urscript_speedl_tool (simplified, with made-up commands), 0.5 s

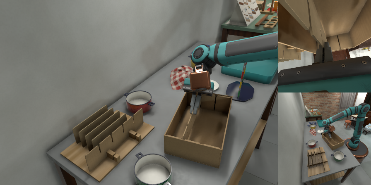R 170 553 701, -29 70 -65, 91 0 -41, 2. Camera 650, -4 54 84, 100 7 0

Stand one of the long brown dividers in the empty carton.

speedl(in_tool([0.017, 0.000, 0.018, 0.00, 0.00, 0.00]), a=5)
rq_move(255)
